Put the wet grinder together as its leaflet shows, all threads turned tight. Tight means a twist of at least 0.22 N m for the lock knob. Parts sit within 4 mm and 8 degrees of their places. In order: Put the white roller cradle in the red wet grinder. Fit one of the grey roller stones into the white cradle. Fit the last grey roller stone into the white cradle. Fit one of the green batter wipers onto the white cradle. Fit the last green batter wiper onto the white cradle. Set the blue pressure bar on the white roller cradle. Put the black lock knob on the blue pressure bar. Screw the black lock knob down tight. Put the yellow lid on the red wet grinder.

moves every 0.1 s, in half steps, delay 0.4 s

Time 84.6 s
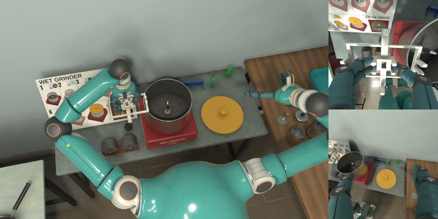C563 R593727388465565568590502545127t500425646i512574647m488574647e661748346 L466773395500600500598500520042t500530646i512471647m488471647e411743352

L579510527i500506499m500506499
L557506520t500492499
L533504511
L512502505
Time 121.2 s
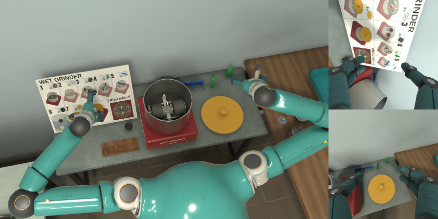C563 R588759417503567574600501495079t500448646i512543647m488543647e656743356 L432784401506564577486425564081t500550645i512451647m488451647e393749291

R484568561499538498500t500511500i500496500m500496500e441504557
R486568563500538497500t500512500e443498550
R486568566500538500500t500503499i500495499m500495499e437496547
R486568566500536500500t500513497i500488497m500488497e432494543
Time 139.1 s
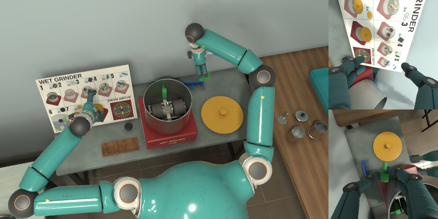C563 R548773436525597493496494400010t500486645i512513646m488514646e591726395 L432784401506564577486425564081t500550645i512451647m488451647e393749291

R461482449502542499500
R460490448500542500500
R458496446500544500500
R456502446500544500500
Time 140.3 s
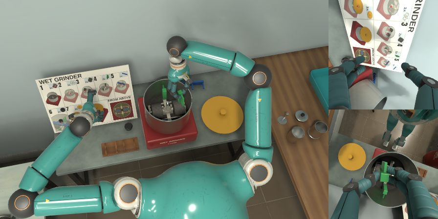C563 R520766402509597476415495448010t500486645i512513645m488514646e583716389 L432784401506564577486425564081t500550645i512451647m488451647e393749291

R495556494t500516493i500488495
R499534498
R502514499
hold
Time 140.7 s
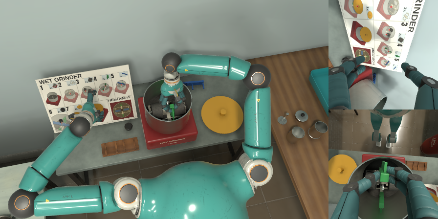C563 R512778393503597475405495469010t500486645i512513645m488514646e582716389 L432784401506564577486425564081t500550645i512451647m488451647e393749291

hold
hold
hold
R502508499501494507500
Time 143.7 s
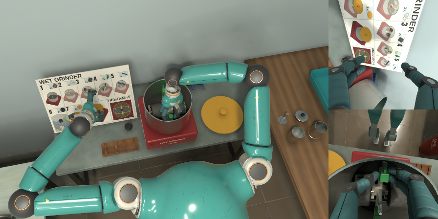C563 R512796392498597476408489463016t500483645i512515646m488516646e585723394 L432784401506564577486425564081t500550645i512451647m488451647e393749291

R500496500
R500478500
R501456504t500497500i500502500m500502500
R509438516504498505500
R519434531509494508500i500502500m500502500
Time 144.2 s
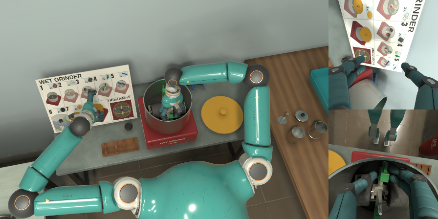C563 R512796392498597476408489463027t500478645i512522646m488521646e585723394 L432784401506564577486425564081t500550645i512451647m488451647e393749291

R531442545518486511500
R537456555525480513500
R541466562527478516500
R540474564527478516500
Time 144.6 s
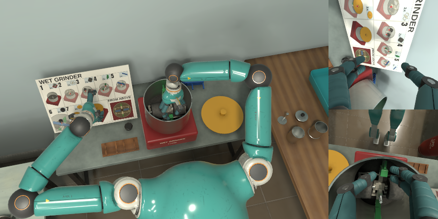C563 R513790393498597476408489463030t500476645i512522646m488522647e587721392 L432784401506564577486425564081t500550645i512451647m488451647e393749291

R541478565527476513500e561518497
R542482564527474513500
R544490565527474513500
R542498567526474512500
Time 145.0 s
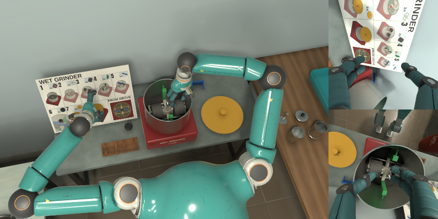C563 R520777405489599492415487449032t500475645i512524646m488524647e598718389 L432784401506564577486425564081t500550645i512451647m488451647e393749291

R542512567525472510500
R543524568523472512500
R542536567522470510500
R542550564521468509500
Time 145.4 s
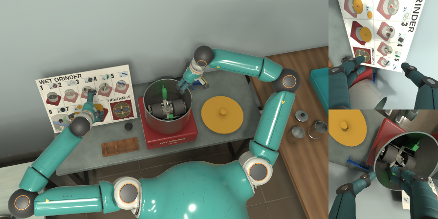C563 R528774417480598507426490434032t500475645i512524646m488524647e611722388 L432784401506564577486425564081t500550645i512451647m488451647e393749291

R538566559518466505500
R537576558515466505500
R536584559511464504500e518546508
R536588556507462502500e503544516
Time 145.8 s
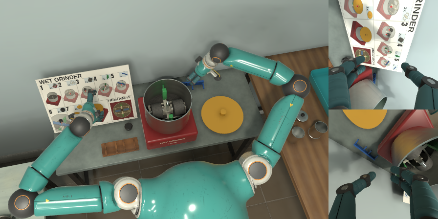C563 R539778434468593520444499417032t500475645i512524646m488524647e622730388 L432784401506564577486425564081t500550645i512451647m488451647e393749291

R536590559503462500500
R536590559498464501500
R536592559494466502500
R533590559493468501500
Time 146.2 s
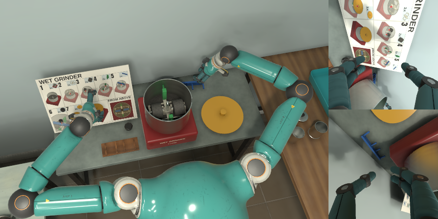C563 R547794447460589521466507406032t500475645i512524646m488524647e628740389 L432784401506564577486425564081t500550645i512451647m488451647e393749291

R529586554491472502500
R520578544491476502500
R508562527494486500500
R499542514499494498500
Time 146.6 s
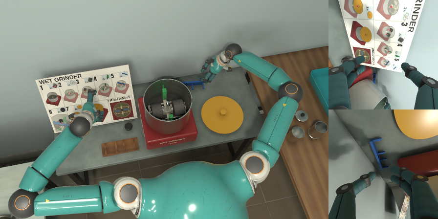C563 R555813460455589509492506400032t500475645i512524646m488524647e625753395 L432784401506564577486425564081t500550645i512451647m488451647e393749291

R497520505500498500500
hold
hold
hold
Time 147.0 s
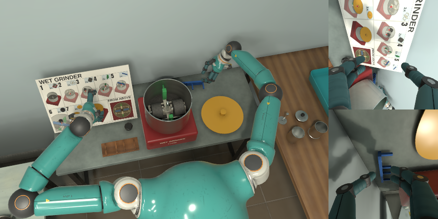C563 R559830468453588495510499400032t500475645i512524646m488524647e612767402 L432784401506564576486425564081t500550645i512451647m488451647e393749291

hold
R489516502502502499500
R476532503
R470544499500502500500
R473546500
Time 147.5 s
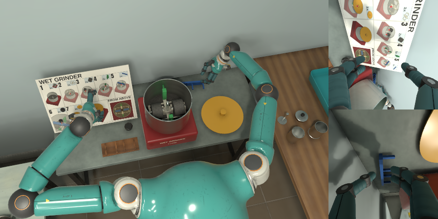C563 R558832469453588494511499401032t500475645i512524646m488524647e610769403 L432784401506564577486425564081t500550645i512451647m488451647e393749291

R477540498
R486528499
R493514501
R497504500
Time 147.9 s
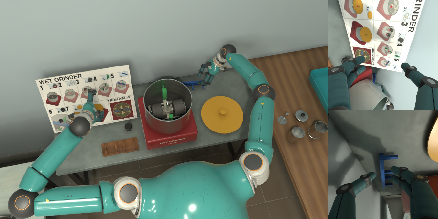C563 R554838469454588495509500400032t500475645i512524646m488524647e607772404 L432784401506564577486425564081t500550645i512451647m488451647e393749291

hold
hold
hold
Rt500504500i500495500m500495500
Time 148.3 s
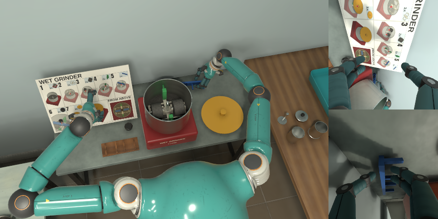C563 R551844469454588495509500400032t500475645i512524646m488524647e604776404 L432784401506564577486425564081t500550645i512451647m488451647e393749291

hold
Ri500495500m500495500
Rt500504501i500495500m500495500
Ri500495500m500495500
Rt500504500i500495500m500495500
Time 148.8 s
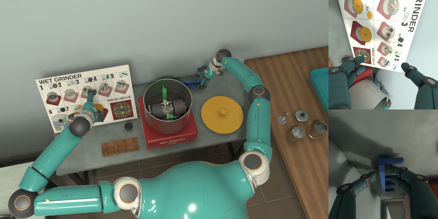C563 R551844469454588496509500400029t500476645i512522647m488522647e604775404 L432784401506564577486425564081t500550645i512451647m488451647e393749291

Rt500505500i500495500m500495500
Rt500505500i500495500m500495500
Rt500505500i500495500m500495500
Rt500505500i500495500m500495500
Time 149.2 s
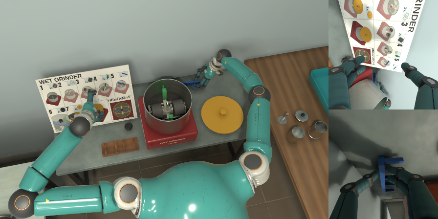C563 R551844469454588496509500400019t500481646i512516647m488516647e604775404 L432784401506564577486425564081t500550645i512451647m488451647e393749291

Rt500501500i500495500m500495500
Rt500507497i500495498m500495498
Rt500520490i500486493m500486493
Rt500531481i500478487m500478487
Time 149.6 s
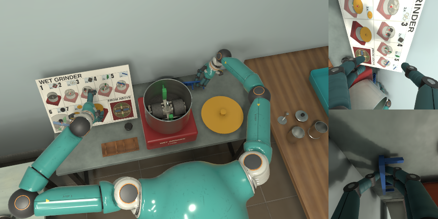C563 R551844469454588496509500400008t500486646i512511647m488511647e604775404 L432784401506564577486425564081t500550645i512451647m488451647e393749291

R500490500t500533479i500476486m500476486 L508494503497500497500t500490500i500508500m500508500
R500470500i500476486m500475486 L525482507495498494500t500487500i500512500m500512500
R498444501506498500500 L544468514488492489500i500512500m500512500
R499420498514492504500 L561458521481488482500i500506500m500506500
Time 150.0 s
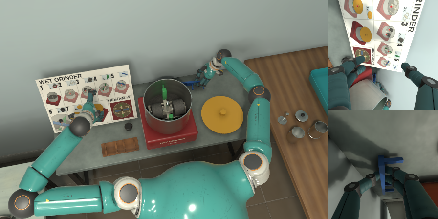C563 R551844469454588496509500400005t500487645i512509646m488509647e604775404 L432784401506564577486425564081t500550645i512451647m488451647e393749291

R496406495521486506500 L571450523479488479500t500492499i500507499m500507499
R496404493527482506500e550440481 L574448523477486477500t500498500i500503500m500503500e519454589
R493404492531480505500 L574448523475484474500t500493499i500506499m500506499e527450585
R493408492532480506500 L571450523475484474500t500481495i500516497m500516497e531454579
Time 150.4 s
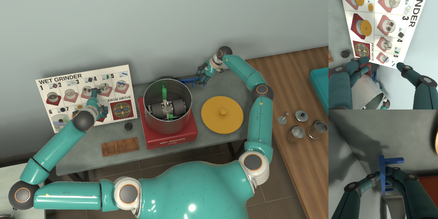C563 R551838469454589497510501400004t500488645i512509646m488509646e606772404 L437780403507567574481428567061t500539645i512461647m488461647e393747297

R493414492531480508500 L569454522476486476500t500496500i500504500m500504500e536458572
R495418491531480508500 L568452523476486476500t500505502i500497501m500497501
R495416494532480506500 L568452523475486474500t500511503
R495420494532480506500 L568452523475486474500
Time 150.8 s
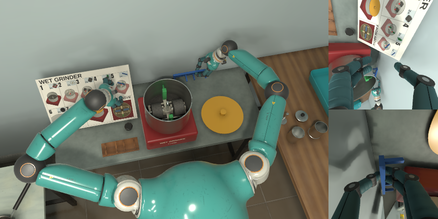C563 R549815468450586509523524406004t500488645i512509646m488509646e616760400 L455768408514578560460449576046t500531645i512468646m488468646e397737316

R495422494531480508500 L568452523478484474500
R495424494529480506500 L572450525478484474500
R493424492531480505500 L572450525477486477500
R492424491532478506500 L571450523479488479500e558470548
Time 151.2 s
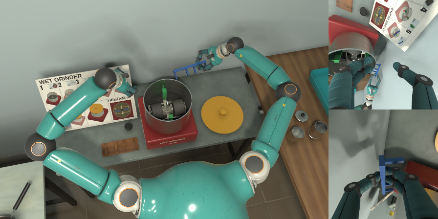C563 R548797466444580521534546418004t500488645i512509646m488509646e624753395 L470758412523585547444472578046t500532645i512469646m488469646e405729331

R491426489532478506500 L562458520483490480500e550476536
R486428483531480508500 L544470514488492486500
R477432477531480508500 L526484509493494492500
R469436471532480506500e514488485 L511492504
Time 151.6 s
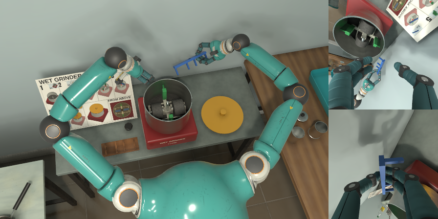C563 R546781465437572530543565437004t500488645i512508646m488509646e629749391 L486748417534587535433497574048t500533646i512468646m488468646e416723343

R464446465532480506500e511488488
R456452459532480506500
R451460453531480508500
R446470447531480508500 L500500500
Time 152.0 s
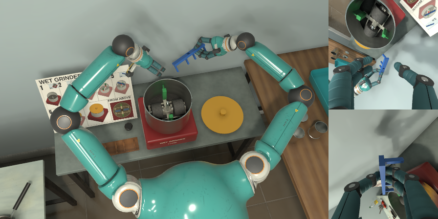C563 R543765461429560535548579461004t500488645i512508646m488509646e633747388 L494742419540587530429509570048t500533646i512468646m488468646e425719349

R443478444531480508500
R437480440532478506500
R436480439531478505500
R437482440528482505500e487490506
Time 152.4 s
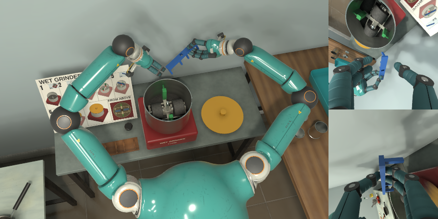C563 R533755452421548537548587489004t500488645i512509646m488509646e635745386 L494742419540587530429508570048t500533646i512468646m488468646e425719350

R447486448524484506500e488488505
R460490460517488504500e488496508
R475494477510492502500e492500507
R489498491
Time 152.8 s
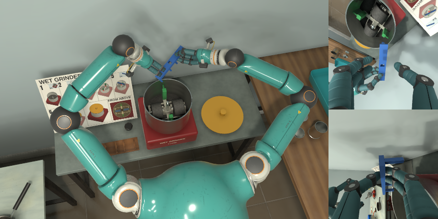C563 R521751441414538535545588513004t500488645i512509646m488509646e635746386 L494742419540587530429508570048t500533646i512468646m488468646e425719350

Rt500531481
hold
hold
hold
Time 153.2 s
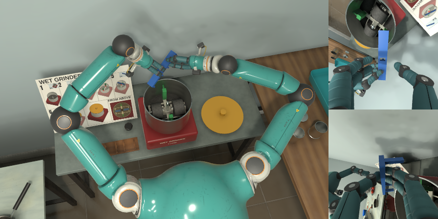C563 R511749432411531532541587529004t500488645i512509646m488509646e632744387 L494742419540586530429508570048t500533646i512468646m488468646e425719350

L510516505501498504500
L518532508504494507500
L522544513502494506500
L520544514
L515538514
L511526509
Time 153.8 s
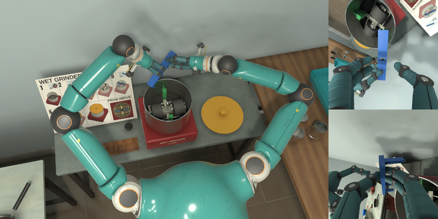C563 R511749432410531532540587529004t500488645i512508646m488509646e632744387 L495743420539587531429507570048t500533646i512468646m488468646e425719350

L505514503
hold
L500500500
Lt500496500i500504500m500504500
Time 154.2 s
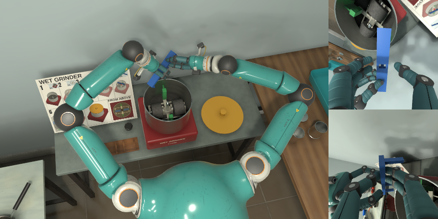C563 R511749432410531532540587529004t500488645i512508646m488509646e632744387 L499752423536588532427505568048t500533646i512468646m488468646e427720353

L500500500501500502500t500488500i500512500m500512500
Lt500488500
Lt500489500i500511500m500511500
Lt500491497i500506498m500506498
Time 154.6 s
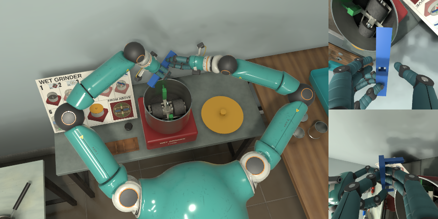C563 R511749432410531532540587529004t500488645i512508646m488509646e632744387 L500754423536587532427505568048t500533646i512468646m488468646e427721353

Lt500482492i500513495m500514495
Lt500473486i500521491m500521491
Lt500475487
Lt500473486i500523491m500523491
